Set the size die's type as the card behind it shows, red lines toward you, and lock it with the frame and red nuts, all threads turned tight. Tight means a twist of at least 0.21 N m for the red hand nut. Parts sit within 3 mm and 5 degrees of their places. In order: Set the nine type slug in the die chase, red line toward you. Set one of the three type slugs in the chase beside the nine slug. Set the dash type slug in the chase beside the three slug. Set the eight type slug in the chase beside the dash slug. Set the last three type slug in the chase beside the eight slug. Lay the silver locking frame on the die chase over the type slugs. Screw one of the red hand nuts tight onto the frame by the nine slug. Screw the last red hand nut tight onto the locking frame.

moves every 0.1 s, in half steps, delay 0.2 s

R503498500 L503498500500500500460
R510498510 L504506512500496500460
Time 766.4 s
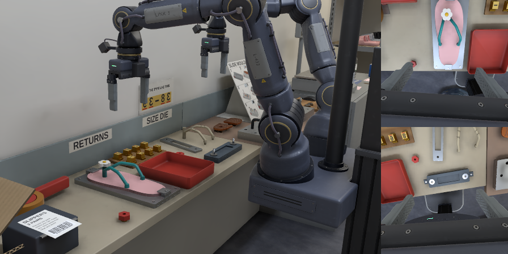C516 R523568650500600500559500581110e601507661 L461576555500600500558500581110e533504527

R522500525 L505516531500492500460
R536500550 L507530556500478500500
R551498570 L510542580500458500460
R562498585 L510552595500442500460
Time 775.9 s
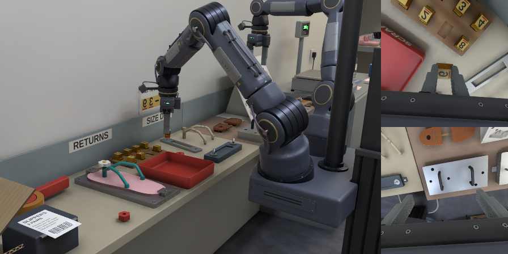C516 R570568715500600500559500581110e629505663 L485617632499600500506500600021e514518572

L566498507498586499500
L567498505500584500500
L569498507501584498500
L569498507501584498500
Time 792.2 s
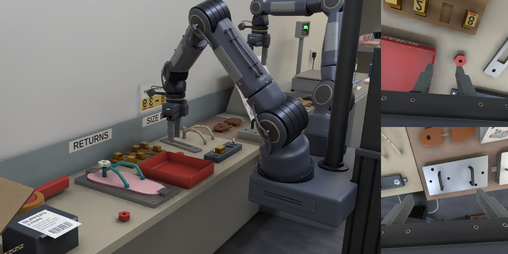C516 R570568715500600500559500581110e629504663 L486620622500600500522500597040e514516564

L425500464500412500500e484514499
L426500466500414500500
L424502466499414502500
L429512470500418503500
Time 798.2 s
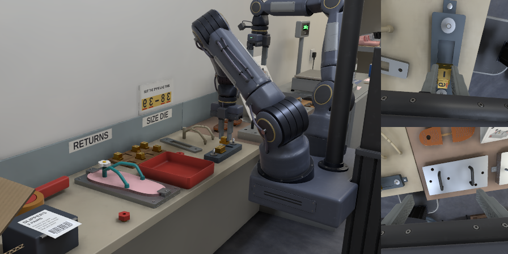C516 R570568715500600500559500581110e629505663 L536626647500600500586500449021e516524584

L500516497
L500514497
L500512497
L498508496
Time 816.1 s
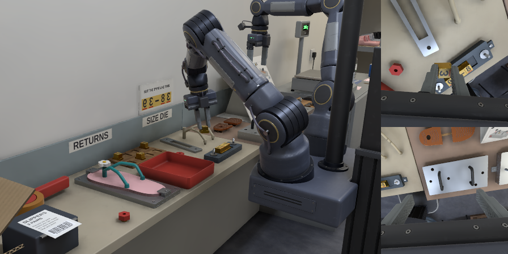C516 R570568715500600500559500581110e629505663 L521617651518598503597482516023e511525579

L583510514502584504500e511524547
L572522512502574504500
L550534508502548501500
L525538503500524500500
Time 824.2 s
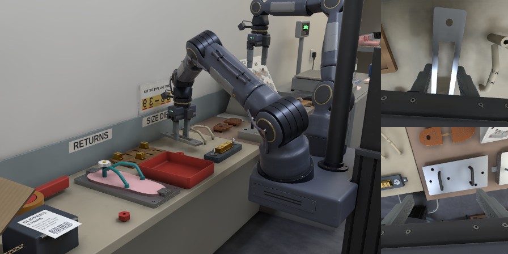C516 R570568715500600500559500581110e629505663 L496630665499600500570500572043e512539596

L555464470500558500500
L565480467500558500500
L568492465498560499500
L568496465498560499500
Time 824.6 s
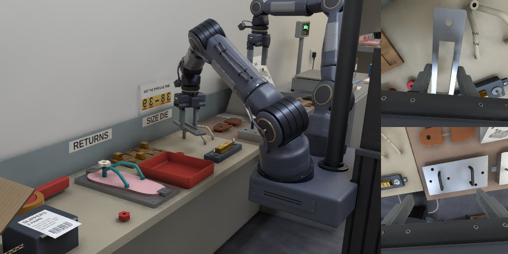C516 R570568715500600500559500581110e629505663 L506620660499600501592500538043e514529589

L570498463500562500500
L568498465500560500500
L568496465500560500500
L568500465500560500500
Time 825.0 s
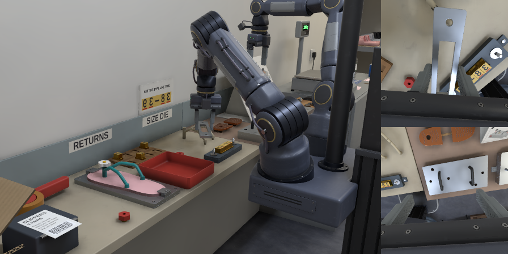C516 R570568715500600500559500581110e629505663 L518620654499600500600501501043e515525585

L566510465500558500500
L558524470498554499500e493506500
L538532480498536499500
L516534491500516500500
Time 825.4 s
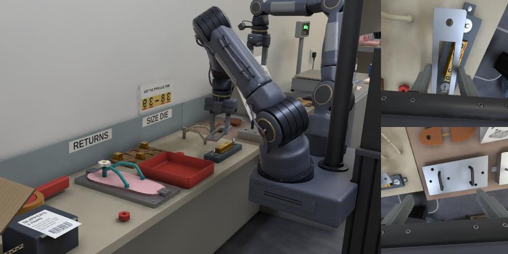C516 R570568715500600500559500581110e629505663 L532621647499600500591501459043e517522582

L503522495
hold
hold
hold
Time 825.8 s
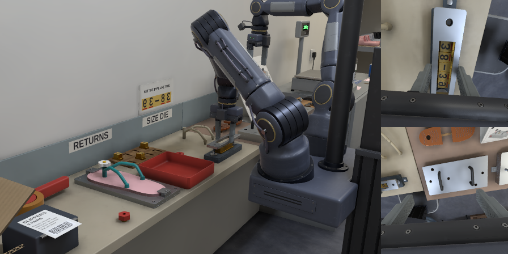C516 R570568715500600500559500581110e629505663 L535627646499600500586501448043e515524584

L501500498
L501504498
L501504498
L502504497
L502506497
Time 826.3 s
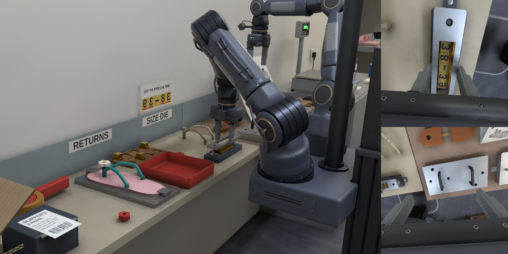C516 R570568715500600500559500581110e629505663 L535628646499600500586501448043e515525584

L500508497
L500510497
L500510497
L501512498
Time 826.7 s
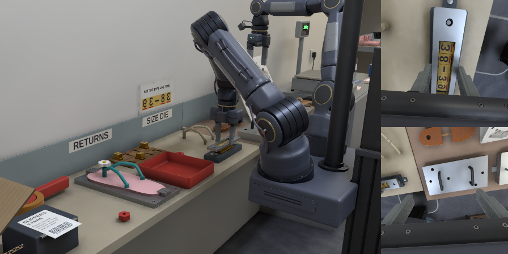C516 R570568715500600500559500581110e629505663 L536630646499600500586501448043e515525585

L501512498
L500510497
L500508497
L501506498
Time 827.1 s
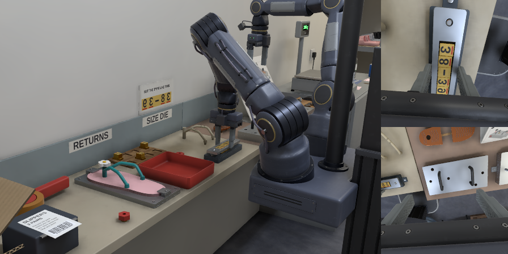C516 R570568715500600500559500581110e629505663 L536633646499600500586501448043e515527587

L501502498
hold
hold
L501502498500500500513
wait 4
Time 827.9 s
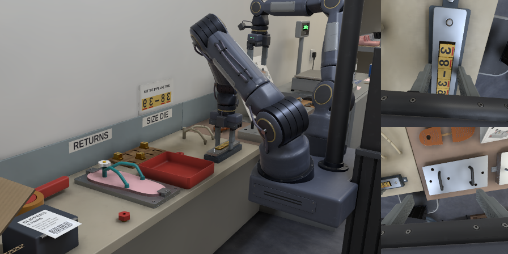C516 R570568715500600500559500581110e629505663 L536634646500600500586500448043e515527587

hold
L500484497500498500487
L500462497
L484442491501482498500
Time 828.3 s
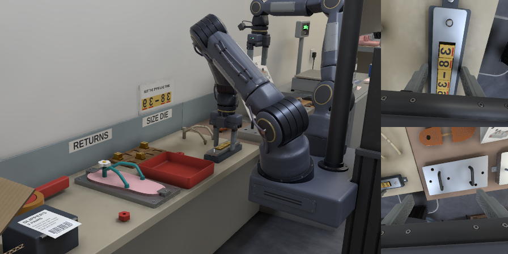C516 R570568715500600500559500581110e629505663 L536634646500600500586500448056e515527587

L455434481500454500500
L423444471500430500500
L400468464500420500500
L387490460500414500500
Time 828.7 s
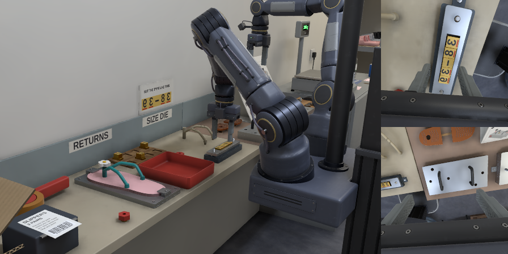C516 R570568715500600500559500581110e629505663 L530622643500600500595500468043e516520578

L383500457500414500500
L395514461500420500500e477508477
L409538466500422500500e474520492
L437552475500440500500
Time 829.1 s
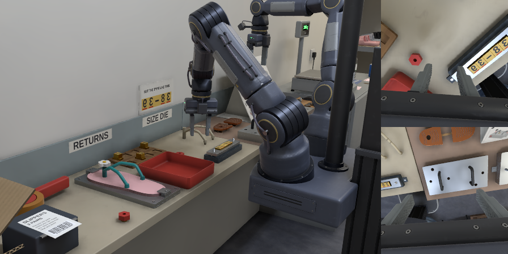C516 R570568715500600500559500581110e629505664 L506620636500600500596500528043e512519570

L471548489500470500500
L491532496500488503500
L501516498
hold
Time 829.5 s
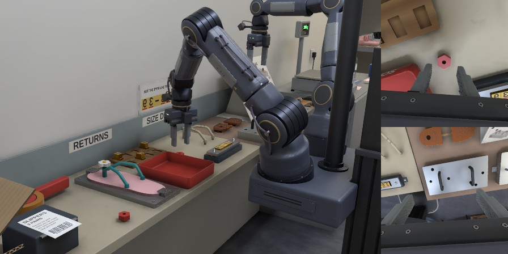C516 R570568715500600500559500581110e629505663 L495629632501600500581499559043e509523571

hold
hold
L501510498
L500522500501500498500
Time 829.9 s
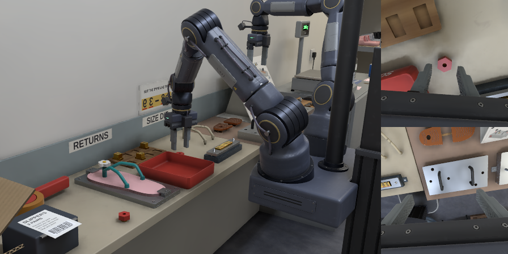C516 R570568715500600500559500581110e629505663 L495631632500600500580500561043e509523572

L500530497
L498524499
L501518498
L501510498
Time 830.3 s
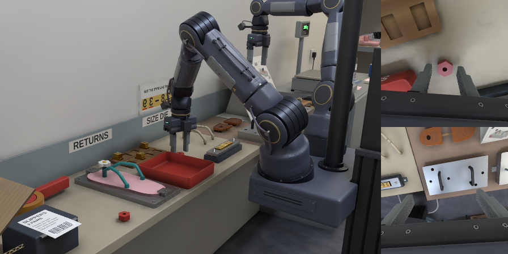C516 R570568715500600500559500581110e629505663 L495637632500600500580499561043e507526574

L501506498
hold
hold
L501498498500500500460
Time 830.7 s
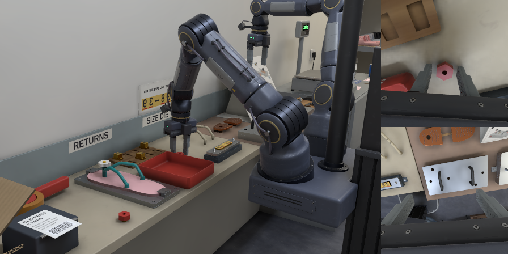C516 R570568715500600500559500581110e629505663 L495638632500600500580499561043e507527575

L501498498500500500460
L501498498500500500460
L501498498500500500462
hold
hold
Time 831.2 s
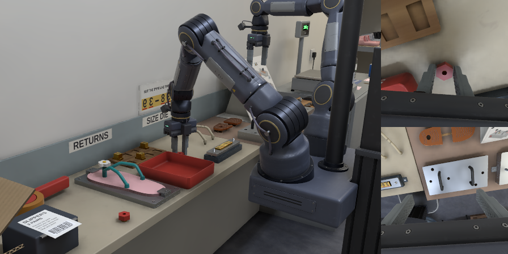C516 R570568715500600500559500581110e629505663 L495638632500600500580500561031e507527575

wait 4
L500482497
L501464498500496500500
L504440498500472500500
L510430497500444500500
L525430496500420500500
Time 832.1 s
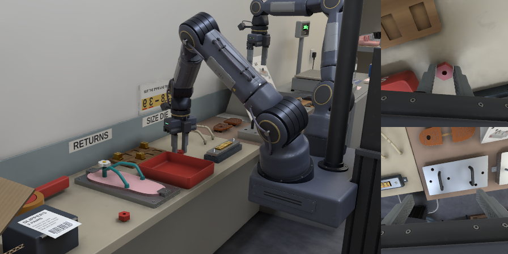C516 R570568715500600500559500581110e629505663 L495635632500600500579500561031e508525574

L545440495500404500500
L562458492498398499500
L571478489498400499500
L578490489500398500500e554470506
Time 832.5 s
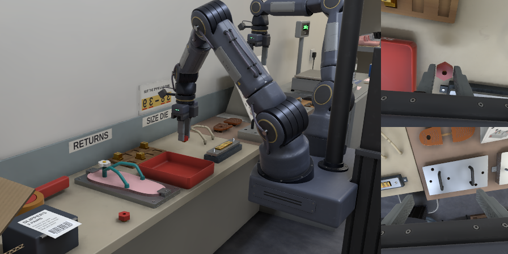C516 R570568715500600500559500581110e629505663 L502620632500600501529499596031e520513571

L578498489500398500500
L573510490500400500500
L567522491500404500500
L545532492500434500500
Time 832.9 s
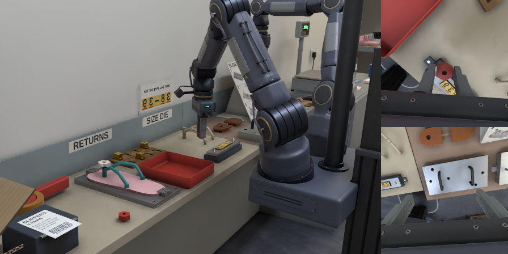C516 R570568715500600500559500581110e629505663 L515618630500600500467500594031e529509572

L521534495500464500500
L507524497500484500500
hold
hold
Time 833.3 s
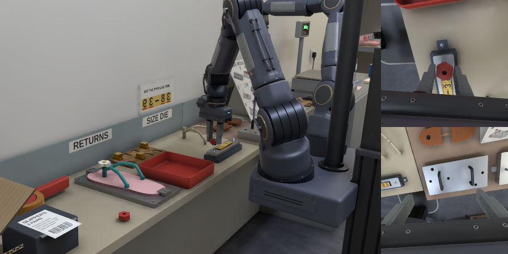C516 R570568715500600500559500581110e629505664 L525625629500600500425500566031e537508578

hold
L500502497
L499504494
L499506494
L500506497
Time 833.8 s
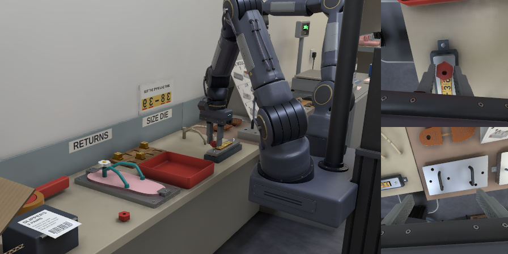C516 R570568715500600500559500581110e629505664 L525626629500600500424500565031e537508578

L501506498
L501504498
L501506498
L500506497
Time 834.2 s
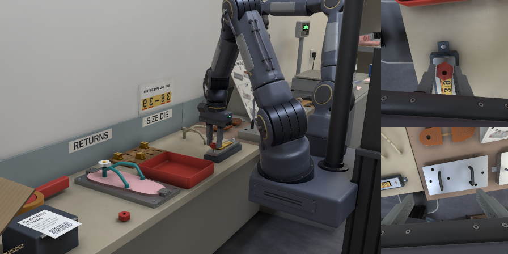C516 R570568715500600500559500581110e629505664 L525627629500600500424500565031e537509579

L500506497
hold
hold
hold
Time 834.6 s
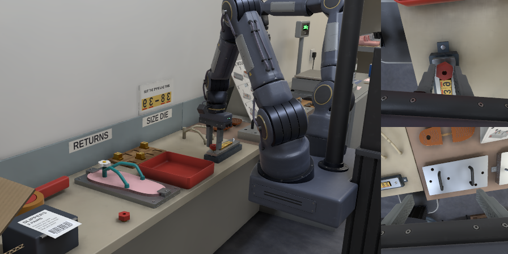C516 R570568715500600500559500581110e629505664 L525629629500600500424500565031e536509580

hold
L500500497500544500500
L500500497500590500500
L500500497500612500500
L500500497500612500500e455514483
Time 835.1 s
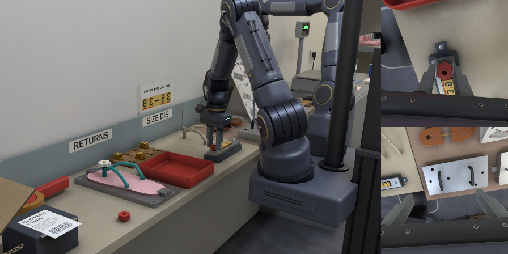C516 R570568715500600500559500581110e629505664 L525629629500600500447500585031e533510579

L500500497500610500500
L500500497500608500500
L500500497500610500500
L500500497500612500500
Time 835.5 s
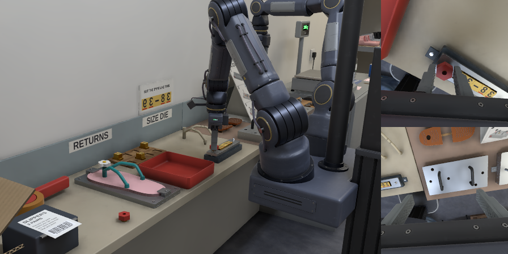C516 R570568715500600500559500581110e629505664 L525629629500600500524500597031e525512575

L502500497500612500500
L502500497500610500500
L502500497500610500500e460524487
L501500496500610500500
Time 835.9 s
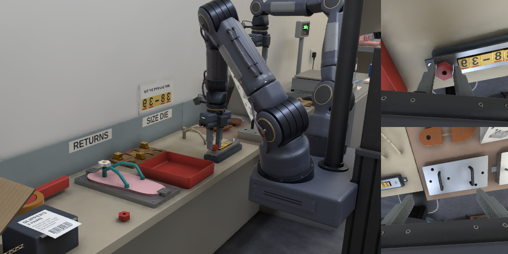C516 R570568715500600500559500581110e629505664 L525629629500600500587500549031e518516573

L501500496500614500500
L501500496500614500500
L501500496500612500500
L501500496500610500500
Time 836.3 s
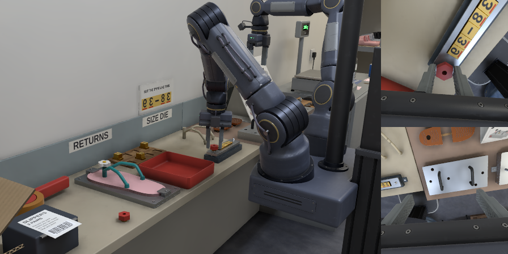C516 R570568715500600500559500581110e629505663 L525629629500600500598500481031e513519571

L501500496500612500500
L501500496500610500500
L501500496500612500500e468530490
L501500496500612500500
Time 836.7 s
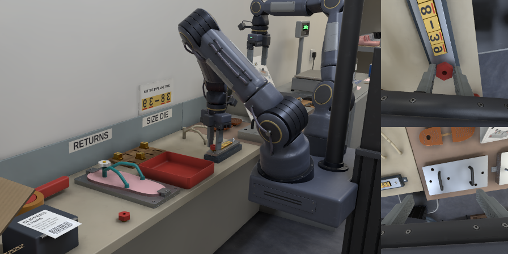C516 R570568715500600500559500581110e629505663 L525629629500600500556500417031e507524568

L501500496500610500500
L501500496500614500500
L501500496500610500500
L500500497500610500500e474534492
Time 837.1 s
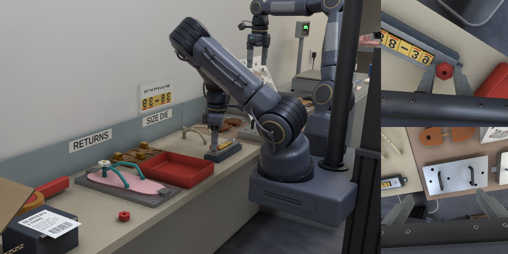C516 R570568715500600500559500581110e629504663 L525629629500600500468500405031e500530566

L500500497500610500500
L500500497500606500510
L500500497500566500509
L500500497500526500500
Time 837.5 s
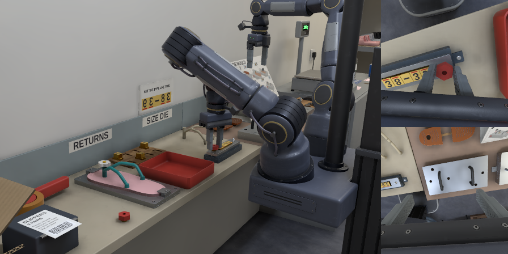C516 R570568715500600500559500581110e629505663 L525629629500600500415500447031e496535565

hold
hold
hold
L504500498500492500500
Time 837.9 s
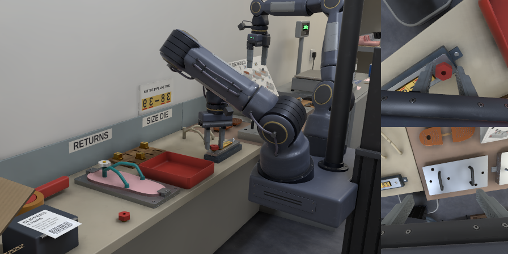C516 R570568715500600500559500581110e629505663 L525629628500600500406500466040e495537564

L501498498500456500500
L501498498500416500500
L501498498500396500500e517478504
L501498498500394500500
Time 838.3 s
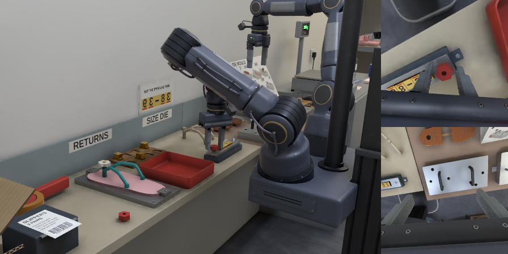C516 R570568715500600500559500581110e629505663 L525629628500600500415500447040e496536565

L500498500500392500500
L500496500500392500500
L501498498500392500500
L501498498500392500500e521476508
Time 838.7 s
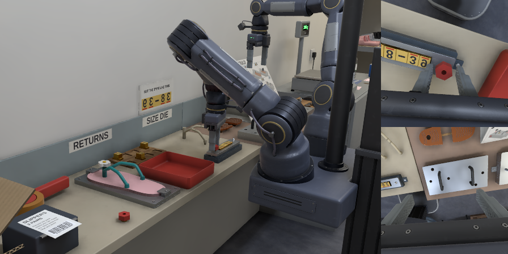C516 R570568715500600500559500581110e629505663 L525629629500600500477500403040e500531566

L501498498500392500500
L501498498500392500500
L501500498499392502500
L500500497499390502500e524480512
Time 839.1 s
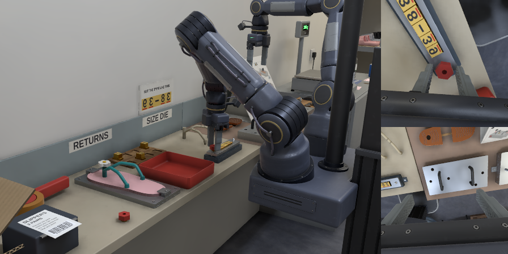C516 R570568715500600500559500581110e629505663 L525629629501600500552500415040e505525568

L501498498500390500500
L502498497500390500500
L501498498500390500500
L501498498500392500500
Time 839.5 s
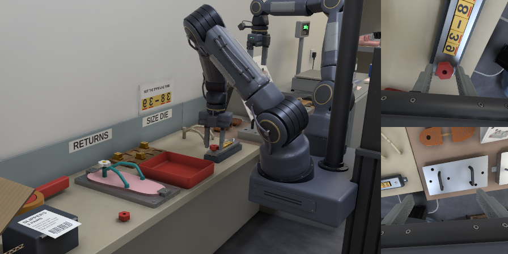C516 R570568715500600500559500581110e629504664 L525629629500600500599500486040e512519570

L500500497500390500500
L501500498500392500500
L501498498500390500500
L501498498500394500500e526488511
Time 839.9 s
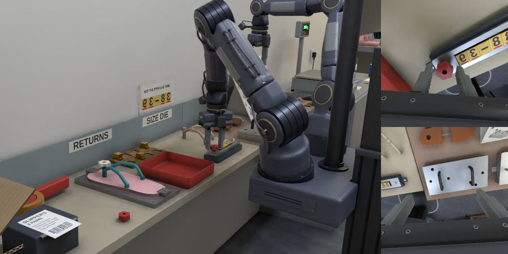C516 R570568715500600500559500581110e629505664 L525629629500600500579500561040e519515573

L500498497500390500500
L500500497500392500500
L501498498500392500500
L501498498500390500500
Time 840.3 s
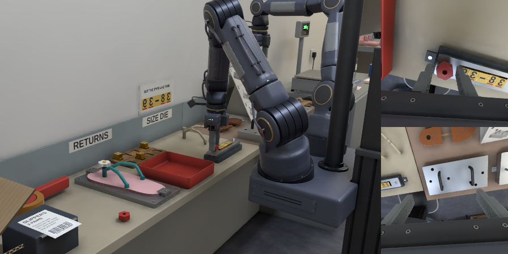C516 R570568715500600500559500581110e629505664 L525629629500600500524500597040e524513575

L501498498500388500500
L500500497499394502460
L501500498499420502500
L501498498500450500500e511498505
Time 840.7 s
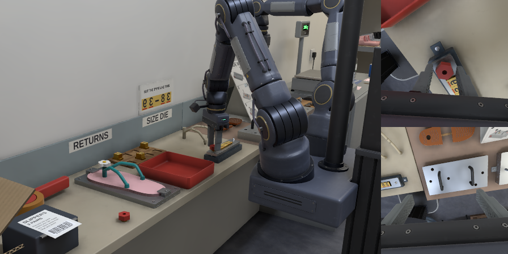C516 R570568715500600500559500581110e629505664 L525629629501600500448500585040e532510578

L500498497500474500500
hold
hold
hold
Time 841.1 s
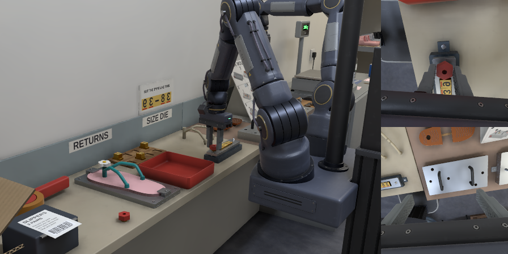C516 R570568715500600500559500581110e629505664 L525629629500600500423500563030e536510580

hold
L501500496500546500500
L501500496500590500500
L501500496500612500500
L501500498501612498500
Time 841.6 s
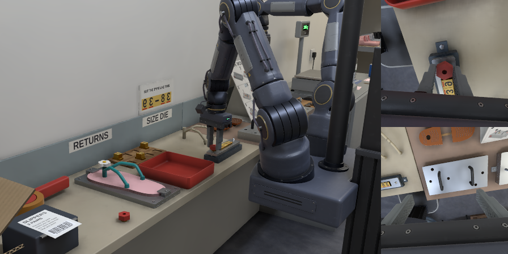C516 R570568715500600500559500581110e629505664 L525629629500600500438500578030e535510580

L502500497501614498500
L502500497500614500500
L502500497500614500500e457518482
L502500497501612498500
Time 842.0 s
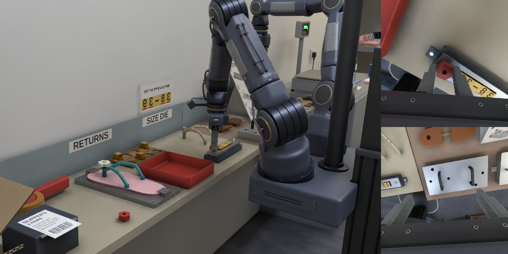C516 R570568715500600500559500581110e629505663 L525629629500600500523500597029e526512576

L502500497501612498500
L501500496500612500500
L501500496500612500500
L501500496501612498500
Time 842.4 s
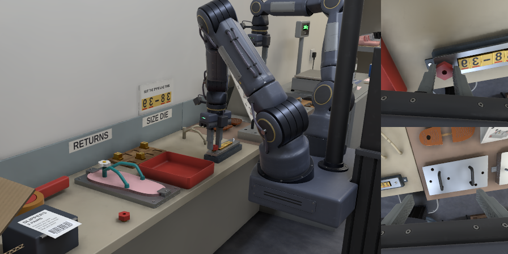C516 R570568715500600500559500581110e629505663 L525629629500600500587500550029e518516572

L501500496500610500500
L501500496500612500500
L501500496498612499500e462528488
L501500496498612499500
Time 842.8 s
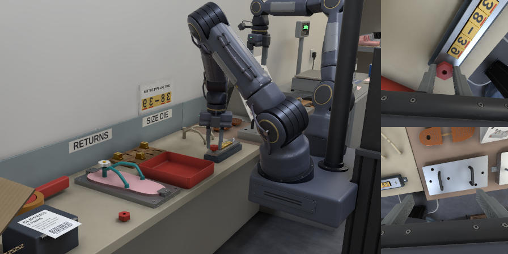C516 R570568715500600500559500581110e629505663 L525629629500600500598500482029e513519571

L501500496500614500500
L501500496500614500500
L501500496498610499500
L500500497500614500500
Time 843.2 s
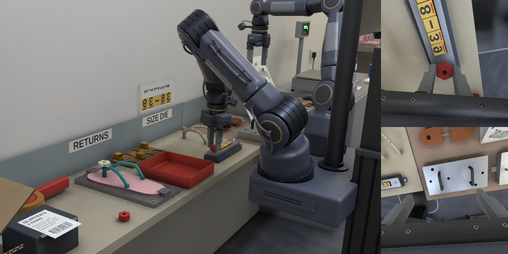C516 R570568715500600500559500581110e629505663 L525629629500600500555500417029e506524568

L500500497500614500500e470532491
L500500497500614500500
L500500497500610500500
L500500497500612500500
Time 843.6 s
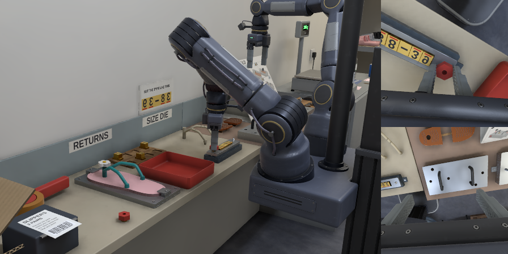C516 R570568715500600500559500581110e629504663 L525629629500600500478500403029e501530566

L500500497500614500500e477534494
L500500497500606500511
L500500497500566500500
L500500497500526500500
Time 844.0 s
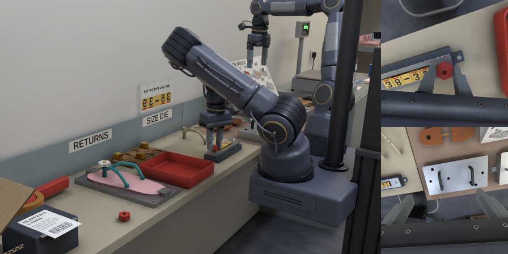C516 R570568715500600500559500581110e629504663 L525629629500600500414500449029e496536565

hold
L503498500500492500500
L503498500500454500500
L503498500500416500500
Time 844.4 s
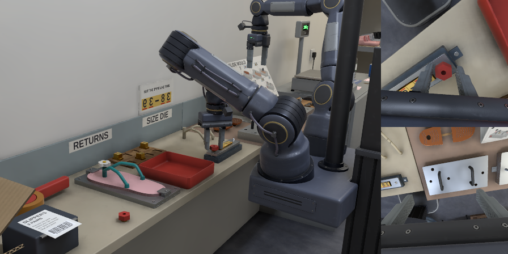C516 R570568715500600500559500581110e629505663 L525629628500600500406500467040e494538564

L502498497500396500500e517476504
L501498498500390500500
L500500497500388500500
L501498498500388500500
